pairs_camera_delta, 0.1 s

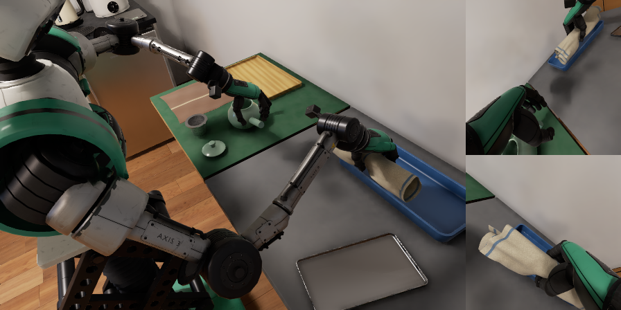R 333 21 780, 24 69 68, 84 -50 21, 9, tips 15 31 124, 21 57 125, 4 53 125, -13 63 121, -27 67 109. L 61 -107 928, 21 72 67, -96 27 1, 45, tips 15 -17 124, 21 -76 126, 4 -77 125, -13 -77 122, -28 -80 109. Base. Camera 692, -17 -73 -66

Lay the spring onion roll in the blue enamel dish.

R: position x=+46 y=-4 z=-8 rotation rx=+0.5 ry=+1.1 rz=+0.0 grip=-9 thumb thumb_x=+0 thumb_y=+4 thumb_z=-1 index index_x=+0 index_y=-4 index_z=-1 middle middle_x=+0 middle_y=+0 middle_z=+0 ring ring_x=+0 ring_y=+1 ring_z=+0 little little_x=+0 little_y=-1 little_z=+0 | L: position x=+0 y=+0 z=+0 grip=+1 thumb thumb_x=+0 thumb_y=+0 thumb_z=+0 index index_x=+0 index_y=+0 index_z=+0 middle middle_x=+0 middle_y=+0 middle_z=+0 ring ring_x=+0 ring_y=-1 ring_z=+0 little little_x=+0 little_y=+0 little_z=+0
